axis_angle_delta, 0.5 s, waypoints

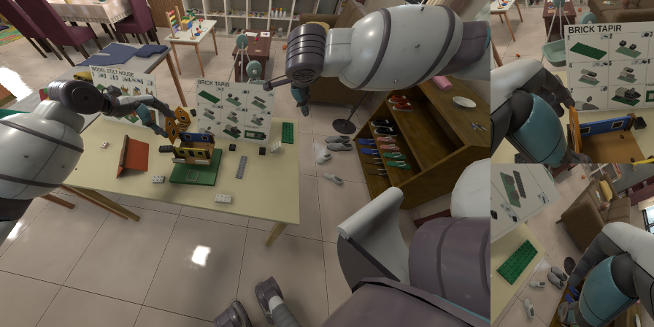R 519 -476 284, -25 -35 -91, 82 -57 0, 14, tips 22 34 153, 23 82 155, 9 54 92. L 756 -19 221, -28 -40 -87, -86 50 5, 74, tips 22 -11 153, 30 -107 155, 6 -103 154. Base. Head -30 55. Camera 187 -36 651, 50 -29 -82, -50 -87 0

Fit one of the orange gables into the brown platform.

right position: 0.0 0.0 0.0; gripper: 1.4; thumb: 0.0 0.0 0.0; index: 0.0 0.0 0.0; middle: 0.0 0.0 0.0
left position: 0.1 0.0 -0.9; rotation: 0.97 0.24 0.01 0.7; gripper: 5.9; thumb: 0.1 -0.7 0.0; index: 0.0 0.7 0.0; middle: 0.0 0.1 0.0
base: 0.0 0.0 0.0
